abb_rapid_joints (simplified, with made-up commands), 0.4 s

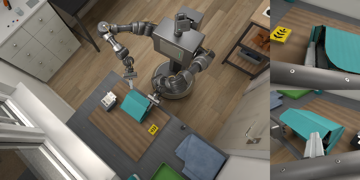R joints 121 41 -119 132 -22 -33 -62, 555 -102 193, 69 57 -44, 68 -72 14, 0. L joints 117 -4 -133 117 -76 -55 41, 622 89 106, 93 -3 -36, -2 -100 3, 2. Torso joints 640. Base. Camera 792 333 1478, -17 -29 -94, -58 80 -14
T_ROB_R: MoveAbsJ [121.0,41.5,-118.8,131.6,-22.4,-33.1,-61.7], v10, fine, tool0;
T_ROB_R: g_MoveTo 0.0;
T_ROB_L: MoveAbsJ [116.8,-3.5,-132.5,116.9,-76.3,-55.0,40.7], v10, fine, tool0;
T_ROB_L: g_MoveTo 2.3;
Set_torso [640.0];
Set_base [0.0,0.0,0.0];

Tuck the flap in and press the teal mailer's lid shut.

T_ROB_R: MoveAbsJ [122.4,24.1,-117.2,122.7,-26.2,-28.9,-55.1], v300, fine, tool0;
T_ROB_R: g_MoveTo 0.5;
T_ROB_L: MoveAbsJ [116.9,-2.7,-132.0,116.8,-74.8,-54.1,38.6], v10, fine, tool0;
T_ROB_L: g_MoveTo 3.1;
Set_torso [638.9];
